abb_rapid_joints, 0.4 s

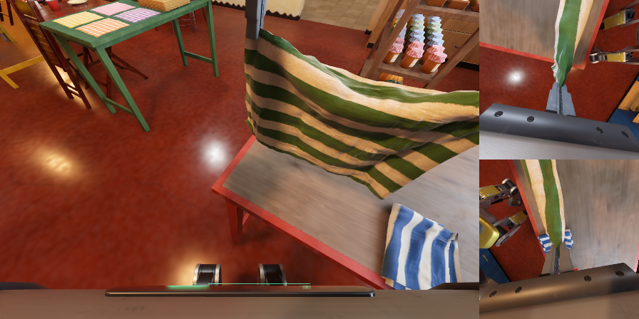R joints 145 76 -105 121 122 -115 -8, 285 -319 1141, 1 0 -100, 85 -52 1, 5. L joints 113 2 -84 62 108 -107 -58, 462 -25 1141, 0 0 -100, -85 52 0, 2. Torso joints 391. Base. Head 0 54. Camera 113 0 1254, 58 0 -81, 0 -100 0
T_ROB_R: MoveAbsJ [144.9,75.7,-105.2,120.6,122.2,-115.0,-8.2], vmax, fine, tool0;
T_ROB_R: g_MoveTo 4.9;
T_ROB_L: MoveAbsJ [112.8,2.0,-83.7,61.8,107.7,-106.5,-57.7], vmax, fine, tool0;
T_ROB_L: g_MoveTo 2.2;
Set_torso [391.3];
Set_base [0.0,0.0,0.0];
Set_head [0.0,54.3];

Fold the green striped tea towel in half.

T_ROB_R: g_MoveTo 6.6;
T_ROB_L: g_MoveTo 0.0;
Set_head [0.0,54.2];
